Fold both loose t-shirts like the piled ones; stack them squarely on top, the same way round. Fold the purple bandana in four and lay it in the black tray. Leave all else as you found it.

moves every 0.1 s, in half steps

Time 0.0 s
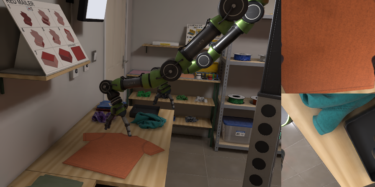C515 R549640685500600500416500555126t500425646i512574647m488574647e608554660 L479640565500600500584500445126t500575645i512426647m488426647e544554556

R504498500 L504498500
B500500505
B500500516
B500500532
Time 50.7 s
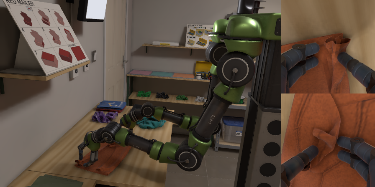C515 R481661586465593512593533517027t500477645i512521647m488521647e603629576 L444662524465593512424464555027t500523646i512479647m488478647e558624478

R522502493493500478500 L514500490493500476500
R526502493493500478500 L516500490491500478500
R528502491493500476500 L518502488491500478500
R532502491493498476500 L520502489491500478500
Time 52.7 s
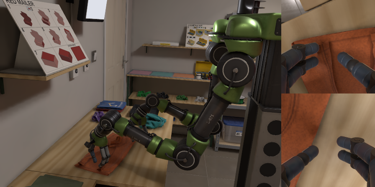C515 R505656577499600501597501523027t500477646i512521646m488522646e605629576 L462658516499600500420499560027t500522646i512479647m488479647e556623478

R510462488500496500500 L514464494500506500500
R508462488 L512462496
R504464490500496500500 L512464496500504500500
R504468490 L510468498500504500500
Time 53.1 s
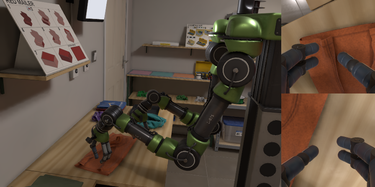C515 R506651576499600501597501525027t500477646i512521646m488522646e604629576 L464652515499600500421499562027t500522646i512479647m488479647e556623478

R502474492 L508474498
R502480494500498498500 L506480498500504500500
L504486498
hold
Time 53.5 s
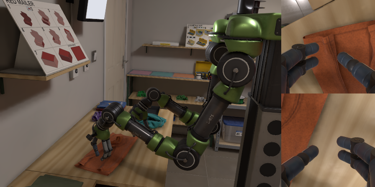C515 R506648575500600501597500526027t500477646i512521646m488522646e602629576 L464649515499600500422499563027t500522646i512479647m488479647e556623478

hold
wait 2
R494498496498498500500t500495500i500505500m500505500 L504498498500502500500t500505500i500495500m500495500
R486496492498494500500 L508498498500504500500
R472494487498492500500 L512496496500510500500
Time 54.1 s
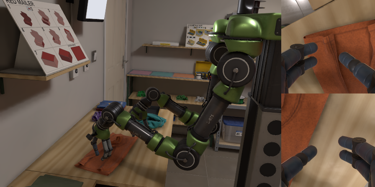C515 R506648575500600500597500526031t500475646i512523646m488524647e600629576 L464649515499600500423499564031t500525646i512476647m488477647e556623478

R460492481500488500500i500502500 L516496494500514502500
R451492475500486500500 L518496492500518502500m500499500
R443490470500482500500 L520494493500520502500
R437490468498480498500 L520494493500522502500
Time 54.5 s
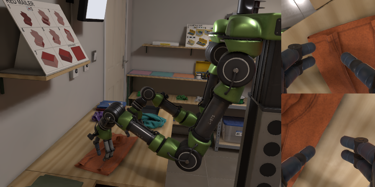C515 R498647571500600500594500534037t500472646i512526646m488526647e593628576 L467648514498600500429499570037t500527646i512474647m488474647e557624477

R435490466498480498500 L520494495500522502500
R435492464498480500500 L520496495500522502500
R435492462498480500500 L518496496502522502500
R437494462498478500500 L518498496502524502500
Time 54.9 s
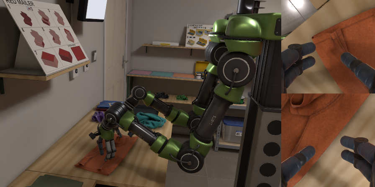C515 R488646566501600499590499544037t500472646i512526646m488526647e581626576 L470648513497600500438498578037t500527646i512474647m488474647e559624476

R437494460498478500500 L516496496500524502500
R437496458498478500500 L514498496500524504500
R437496458498480500500 L514498496500524504500
R439496458498480500500 L512498496500524504500
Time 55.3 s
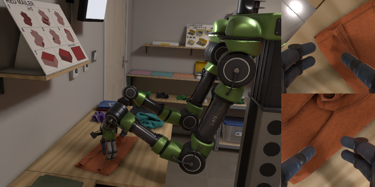C515 R477645559502600499584499554037t500472646i512526646m488526647e570623574 L472648513495600501449497586037t500527646i512474647m488474647e561625475

R439496456498478500500 L510498498500524502500
R441496454498478500500 L506498498500524502500
R441498454500478500500 L504498500500524502500
R443500454498478500500 L504500500500524504500
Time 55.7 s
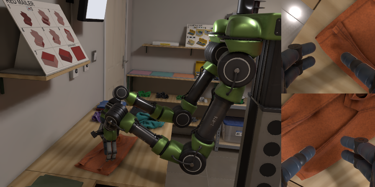C515 R468645552503600499577498564037t500472646i512526646m488526647e560618572 L473647513494600502460496592037t500527646i512474647m488474647e561625474

R443502452498478500500 L502504500500524504500
R445508453498478500500 L502508502500524504500
R445512451498478500500 L500512504500524502500
R447518451498480500500 L498514506500524502500
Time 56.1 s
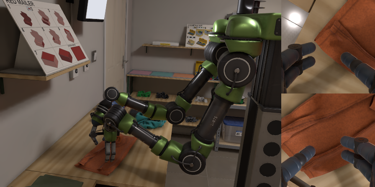C515 R458646545504600498569498573037t500472646i512526646m488526647e551613569 L473649513493600502473496596037t500527646i512474647m488474647e560625474

R449520451498480502500 L496518506500524504500
R453524451498480502500 L496520508500524504500
R455528451498480502500 L496522508498522504500
R455530451498480500500 L494524508498522504500
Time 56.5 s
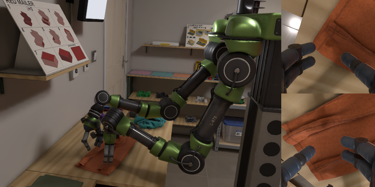C515 R450650537504600498560499580037t500472646i512526646m488526647e543606566 L472652514491600503486496599037t500527646i512474647m488474647e559624474

R457532451498480500500 L492526510500520504500
R461530455498482500500 L492526510500520504500
R467528459500484502500 L492524508500518504500
R475522465500488502500 L494518508500514502500
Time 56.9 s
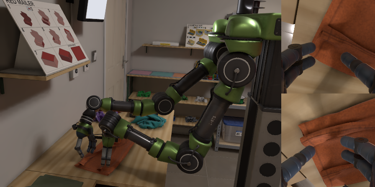C515 R444655529505600498552499586037t500472646i512526646m488526647e535598563 L470656515489599504497496600037t500527646i512474647m488474647e558624475

R481516475500490502500 L496512506500510502500
R488508486 L498508504
hold
hold
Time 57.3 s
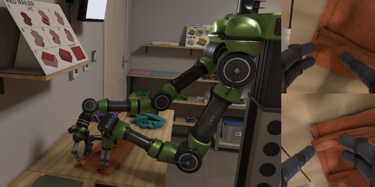C515 R441658526505600498548499588037t500472646i512526646m488526647e531593561 L469658516489599504501496600037t500527646i512474647m488474647e557624475

hold
L502498500
hold
hold
hold
R504498502
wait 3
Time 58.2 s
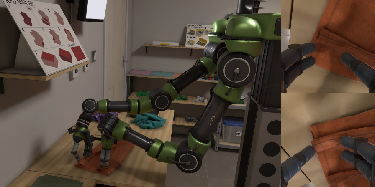C515 R441658526505600498548499588037t500472646i512526646m488526647e531593561 L469658516489599504501496600037t500527646i512474647m488474647e557624475

R502500502 L502502500500502500500
R502504502502498498500 L504504500
R500510502504498498500 L504508498502502498500
R500514502508498496500 L504512496504502496500
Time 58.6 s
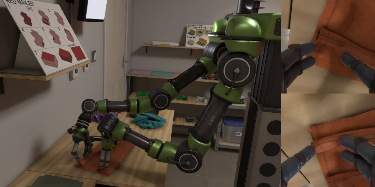C515 R440659526505600499547498588037t500472646i512526646m488526647e530592560 L470659516489599505502496600037t500527646i512474647m488474647e557624475

R498518502510498496500 L506518496506502496500
R498520502512496496500 L506520496508502496500
R498520502512496496500 L506520496508502496500
R500518502510496496500 L506520496508502496500
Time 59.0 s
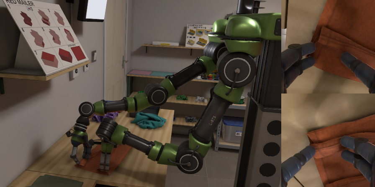C515 R440662527508600506546491588037t500472646i512526646m488526647e526586558 L470662515492599509503491600037t500527646i512474647m488474647e557624474

R502514502508498496500 L506516496506502498500
R502510502506498498500 L504512496504502498500
hold
hold
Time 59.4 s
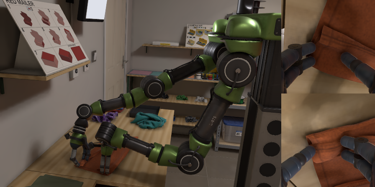C515 R439664527509599509545488589037t500472646i512526646m488526647e521576556 L471664515493599511504489599037t500527646i512474647m488474647e558624473

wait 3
Lm500499500
hold
L502498502
hold
hold
R506498502 L502500502
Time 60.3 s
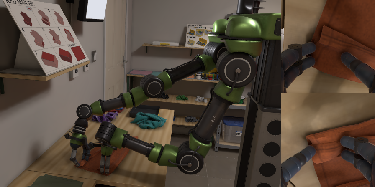C515 R439664527509599509545488589037t500472646i512526646m488526647e521575556 L471664515493599511504489599037t500527646i512474647m488474646e558624473

R508500502 L502502502
R508502502 L502506502
L502506502
L502508502
